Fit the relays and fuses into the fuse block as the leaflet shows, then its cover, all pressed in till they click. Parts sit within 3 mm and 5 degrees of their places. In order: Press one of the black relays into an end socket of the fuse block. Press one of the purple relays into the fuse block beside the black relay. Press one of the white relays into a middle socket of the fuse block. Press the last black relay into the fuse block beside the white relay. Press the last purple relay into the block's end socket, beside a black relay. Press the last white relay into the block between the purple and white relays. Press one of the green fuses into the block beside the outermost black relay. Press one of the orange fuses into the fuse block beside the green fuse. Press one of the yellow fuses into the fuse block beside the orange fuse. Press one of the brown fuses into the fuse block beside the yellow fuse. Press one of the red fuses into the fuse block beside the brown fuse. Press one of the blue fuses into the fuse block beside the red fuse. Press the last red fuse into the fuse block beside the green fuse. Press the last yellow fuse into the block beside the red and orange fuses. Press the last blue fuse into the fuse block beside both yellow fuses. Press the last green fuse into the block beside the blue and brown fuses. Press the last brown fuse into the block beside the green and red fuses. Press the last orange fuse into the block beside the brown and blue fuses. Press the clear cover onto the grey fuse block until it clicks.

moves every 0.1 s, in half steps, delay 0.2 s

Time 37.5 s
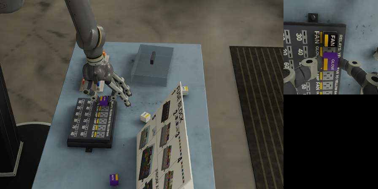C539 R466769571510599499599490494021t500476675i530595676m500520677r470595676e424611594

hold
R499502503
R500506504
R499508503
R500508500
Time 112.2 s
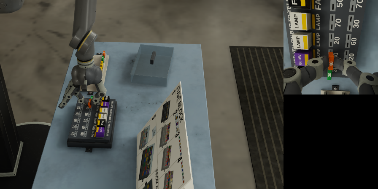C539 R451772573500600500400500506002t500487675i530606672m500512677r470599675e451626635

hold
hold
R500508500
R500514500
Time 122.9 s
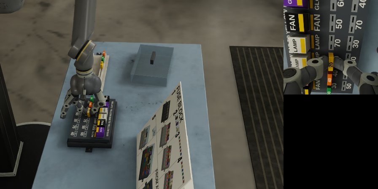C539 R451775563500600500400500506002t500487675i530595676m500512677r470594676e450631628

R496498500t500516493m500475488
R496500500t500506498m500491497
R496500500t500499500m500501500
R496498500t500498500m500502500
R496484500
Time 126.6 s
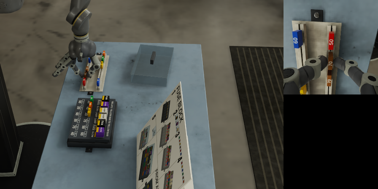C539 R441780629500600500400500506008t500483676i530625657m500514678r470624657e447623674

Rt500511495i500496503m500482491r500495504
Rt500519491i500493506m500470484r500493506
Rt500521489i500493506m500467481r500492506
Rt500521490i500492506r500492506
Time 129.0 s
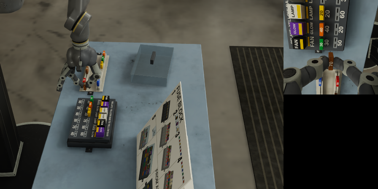C539 R447760580500600501400500506002t500486675i530595676m500512677r470596676e446614639

R512510408
R510532427
R505544454
R502544481
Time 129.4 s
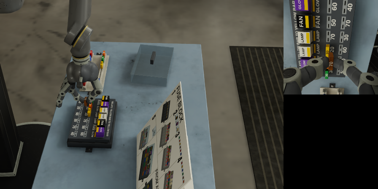C539 R450762559499600501400499506002t500486675i530595676m500512677r470596676e447624626

R501532497
hold
hold
hold
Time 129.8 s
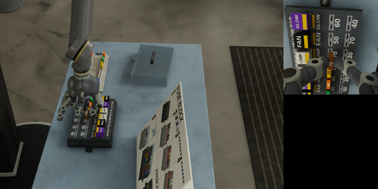C539 R450770554500600500400500506002t500486675i530595676m500512677r470596676e448629622

hold
R500502500
hold
R498504501
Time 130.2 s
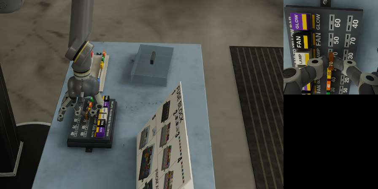C539 R450770554500600500400500506002t500486675i530595676m500512677r470596676e448629622

R498508501
R500510500
R502508499
R500506500
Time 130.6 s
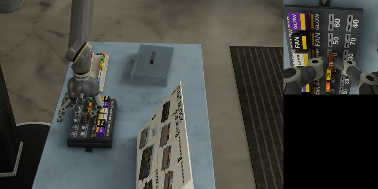C539 R450772554500600500400500506002t500486675i530595676m500512677r470596676e449630621

hold
hold
R500508500
R498514501
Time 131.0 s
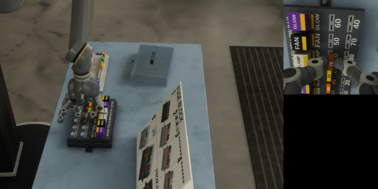C539 R450772554500600500400500506002t500486675i530595676m500512677r470596676e449631621

R498518501
R498520501
R498526501
R498528501
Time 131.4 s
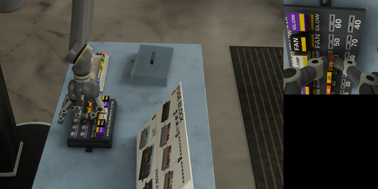C539 R451774554500600500400500506002t500487675i530595676m500512677r470596676e449632621

hold
hold
R498510501
R498502501
R498498501
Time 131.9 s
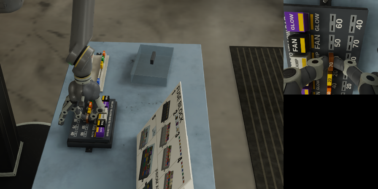C539 R451775554500600500400500506002t500487674i530595676m500512676r470596676e449633621

R498496501
R497496499
R497496499
hold
hold
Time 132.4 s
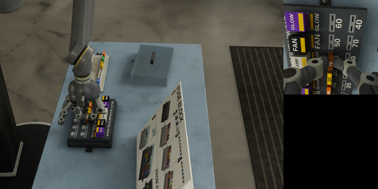C539 R451775554500600500400500506002t500486675i530595676m500512677r470596676e449632621

R497498499t500511495m500483492
R496500500t500501500m500499500
Rt500498500m500501500
R496498500t500498500m500502500
R496484500
R497466503t500502499m500500499
R497448521t500496499i500508496m500505500r500508496
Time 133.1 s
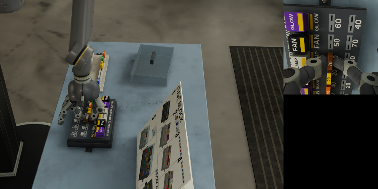C539 R450774554500600500400500506008t500482676i530595676m500513677r470596676e449631621

R496440544t500495500i500516491m500506501r500517490
R491460570i500517490m500506501r500517490
R488484592i500516490r500516489
R487498601i500512492m500502501r500513490
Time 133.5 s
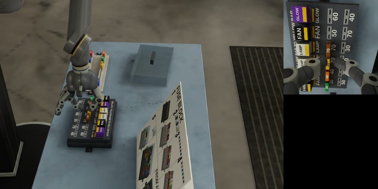C539 R449763561500600500400500506015t500479675i530606670m500518677r470607670e447620629

R487500601i500510492r500510492
R485500602i500507494e495476564
R484500602r500503497
R485500602
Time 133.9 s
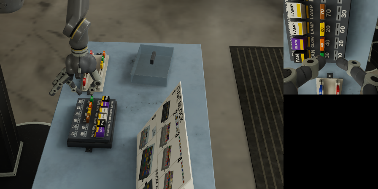C539 R446762583500600500400500506020t500478675i530621660m500521678r470622659e445612643

R485502602r500501499
R486508599
R489516589
R491532561
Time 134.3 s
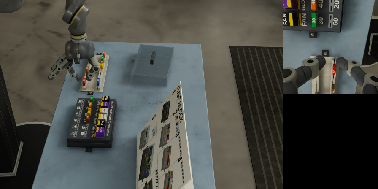C539 R443763606500600500400500506020t500478675i530624657m500521678r470624657e442607657

R495550536
R498554514
R499552503
R500544500500498500500
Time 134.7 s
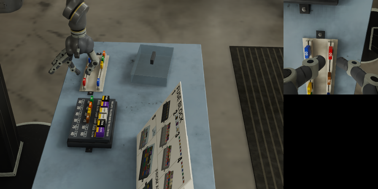C539 R441771618500600500400500506020t500478675i530624657m500521678r470625657e446615662

R500536500
R500520500
R500506500
hold
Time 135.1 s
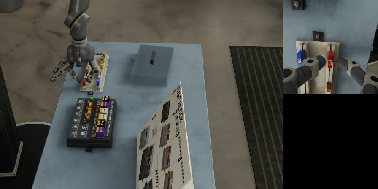C539 R441780618499600500400499505020t500478675i530624657m500521678r470624657e450623662

hold
Rt500504501m500494500
hold
Rt500505500m500494500
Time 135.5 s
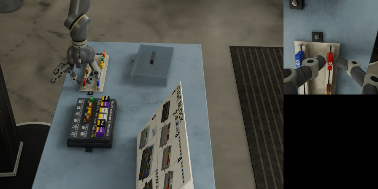C539 R441780618500600500400500506018t500478676i530624657m500520678r470624657e450623662

Rt500506500m500494500
Rt500506500m500494500
Rt500505500m500494500
Rt500505498i500499501m500492496r500499501
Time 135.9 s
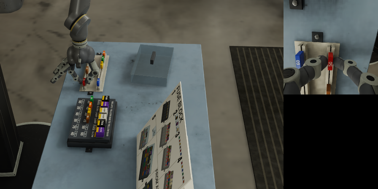C539 R441780618500600500400500506006t500484676i530624657m500513679r470624657e450623662

Rt500513494i500494505m500478489r500494505
Rt500521489i500493506m500467481r500493506
Rt500522488i500492506m500465479r500492506
Rt500523488i500492506m500464479r500492506
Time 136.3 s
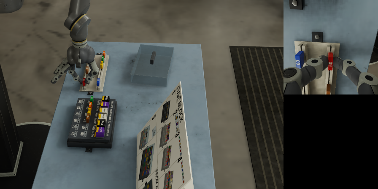C539 R441780618500600500400500506003t500486676i530620661m500512678r470620661e450623662

Rt500522489i500492506r500492506
Ri500492505r500492505
Ri500492505r500492505
Ri500492505r500492505
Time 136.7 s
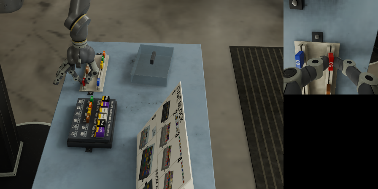C539 R441780618500600500400500506002t500486675i530610668m500512678r470611668e450623662

Ri500492505r500492505
R500490500i500492504r500492505
R500472500
R499450498i500496502r500496502
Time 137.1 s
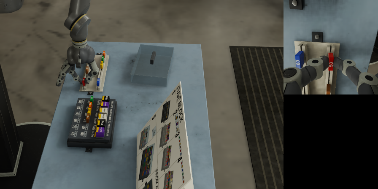C539 R441779618500600500400500506002t500486675i530600674m500512678r470601674e449622662

R500430496i500496501r500499500
R503426479
R506438451r500499500
R508460423r500497501
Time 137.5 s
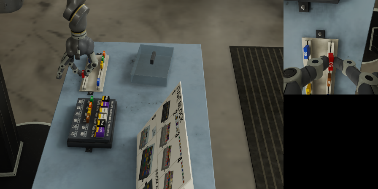C539 R441766616500600499400500505002t500486675i530594676m500512678r470597675e442608661

R511484405
R512498397
R513500395
R513500395
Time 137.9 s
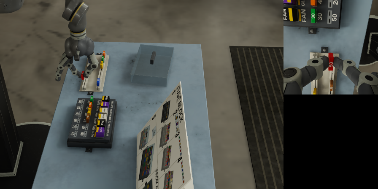C539 R444760597500600500400500506002t500486675i530594676m500512678r470595676e443607649

R514500397
R512500397
R512500397
R512498397
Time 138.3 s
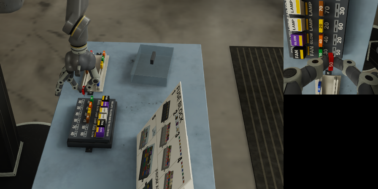C539 R447760574499600500400499506002t500486675i530594676m500512678r470595676e445614635

R514498397499502498500
R512512408
R508532428
R506544455
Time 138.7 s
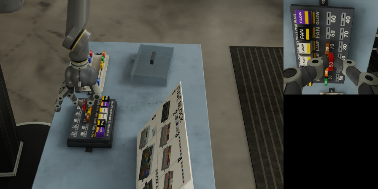C539 R449761551499600500400499506002t500486675i530594676m500512678r470595676e446623622

R503544483
R502532499
hold
R498502501
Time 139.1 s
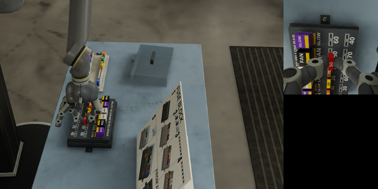C539 R450770545500600500400500506002t500486675i530594676m500512678r470595676e447632615

hold
hold
R500500500500498500500
R498502501
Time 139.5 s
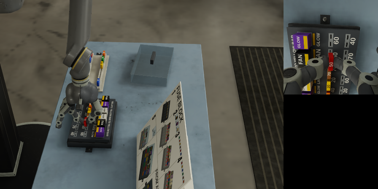C539 R450770545500600500400500506002t500486675i530594676m500512678r470595676e447631615

R497506499
R498508501
R500508500
R500508500
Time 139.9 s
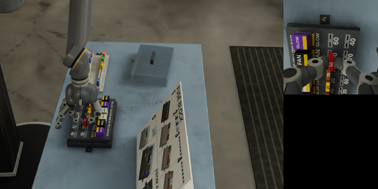C539 R449772545500600500400500506002t500486675i530594676m500512678r470595676e447632615

R500506500
R500504500
hold
hold
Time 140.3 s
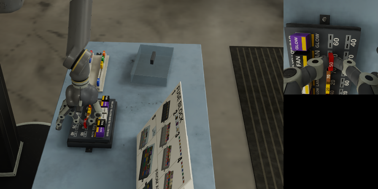C539 R450773545500600500400500506002t500486675i530594676m500512678r470595676e447633614

R500510500
R500516500
R501518502
R498522501
R498526501
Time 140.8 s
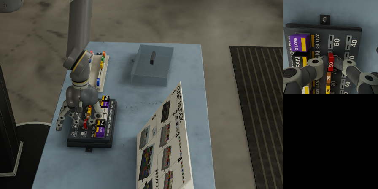C539 R450773545500600500400500506002t500487675i530594676m500512678r470595676e447634614

R498530501
R498530501
hold
R496510502
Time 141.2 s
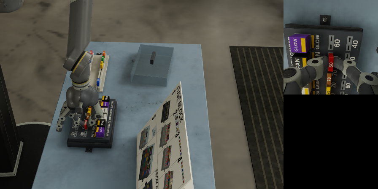C539 R450775545500600500400500505001t500486675i530594676m500511677r470595676e447635613

R496502502
R498498501
R498496501
hold
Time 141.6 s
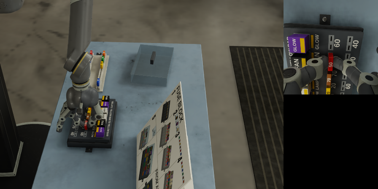C539 R450775545500600500400500505002t500486675i530594676m500511678r470595676e447635614

hold
R497498499t500512495m500481492
R496500500t500501500m500499500
R496502500t500499500m500501500
R496500500t500498500m500503500
R496486500t500498499m500503499
R497466503t500502499i500502499m500500499r500502499
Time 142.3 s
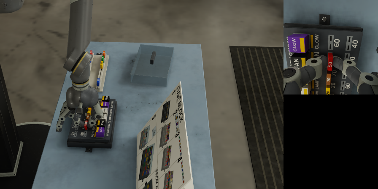C539 R450775545500600500400500505006t500483676i530594676m500513678r470595676e447634614

R502446519t500495499i500512495m500507500r500511494
R504440538i500519490r500519489
R508458565t500495500i500517490r500520488
R510484588i500516489r500517488
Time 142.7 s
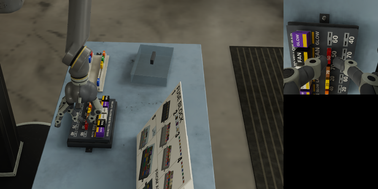C539 R449766548500600500400500506013t500480675i530601673m500517678r470601673e446625619

R511498599i500512491r500511492
R509500600i500509493r500507494
R509500600i500505496r500504497e503480573
R509500600r500502498
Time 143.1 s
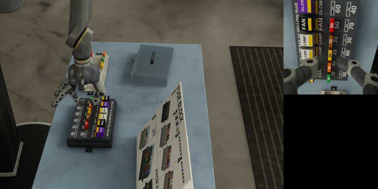C539 R451762567500600500400500505020t500477675i530620660m500521678r470622660e447617634

R509500600i500501499
R509500600
R509502600i500501499r500501499
R511502599
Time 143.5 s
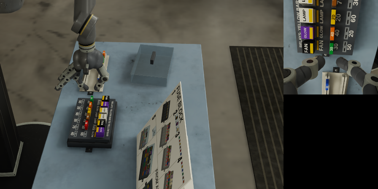C539 R453762590500600500400500506020t500477675i530624658m500521678r470624658e446613650

R509508595
R508518584
R506534557
R503548530
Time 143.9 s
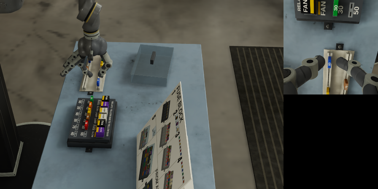C539 R455764611500600500400500506020t500477675i530625657m500521678r470624657e444611664

R501554511
R499550503
R498542501
R500534500
